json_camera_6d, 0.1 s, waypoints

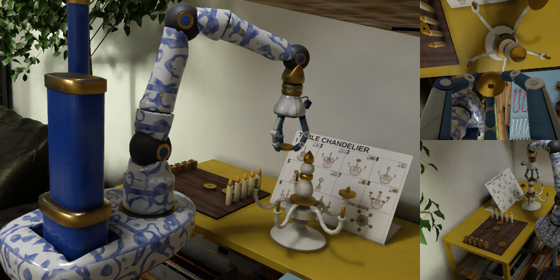R 220 15 1165, -7 96 26, 24 27 -93, 46, tips 0 -29 146, 28 15 146, -28 17 146. Base. Camera 582, 7 -97 -25
{"arm": {"position": [0.220, 0.015, 1.165], "rotation": [0.968, 0.007, 0.250, 0.240, 0.265, -0.934], "gripper": 0.046, "thumb": [0.000, -0.029, 0.146], "index": [0.028, 0.015, 0.146], "middle": [-0.028, 0.017, 0.146]}, "base": [0.000, 0.000, 0.000]}

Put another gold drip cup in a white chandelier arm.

{"arm": {"position": [0.235, 0.023, 1.117], "rotation": [0.994, 0.055, 0.094, 0.077, 0.255, -0.964], "gripper": 0.032, "thumb": [0.000, -0.019, 0.143], "index": [0.014, 0.007, 0.141], "middle": [-0.013, 0.009, 0.141]}, "base": [0.000, 0.000, 0.000]}
